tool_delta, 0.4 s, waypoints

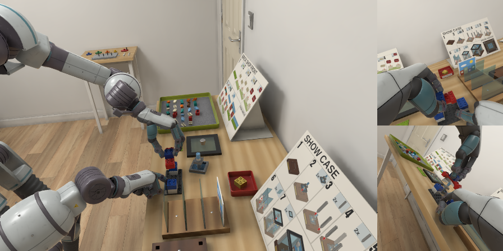R -178 690 658, 26 96 9, 74 -26 61, 0, tips 45 95 117, 40 136 150, 7 50 80. L -117 561 756, 12 96 -26, -99 11 -5, 25, tips 22 -36 153, 29 -81 154, 6 -81 154. Camera 690, -4 52 85, 100 8 0

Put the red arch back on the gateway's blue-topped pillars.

R501493515508499499500t500500500i500485505m500500500 L511498536495503500485t504465487i500523492m501513495
